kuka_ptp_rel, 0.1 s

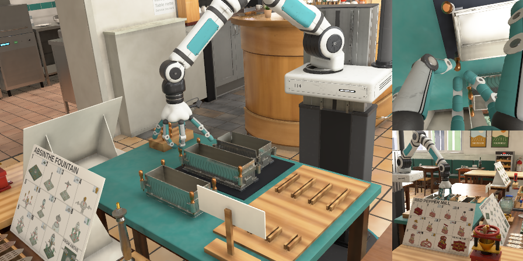R joints 30 43 90 2 47 -53, 584 -291 949, 3 1 -100, 92 38 3, 22, tips 0 -19 146, 104 -34 137, 11 16 146, -11 16 146, -104 -34 136. Torso joints 745. Base. Camera 1520 599 1497, -70 -61 -37, -62 78 -9

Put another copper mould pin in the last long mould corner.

PTP_REL {A1 0.79, A2 -0.98, A3 0.39, A4 -0.30, A5 0.57, A6 -2.09}
GRIP(23.6)
SET_little({little_x -0.6, little_y -0.3, little_z -0.9})
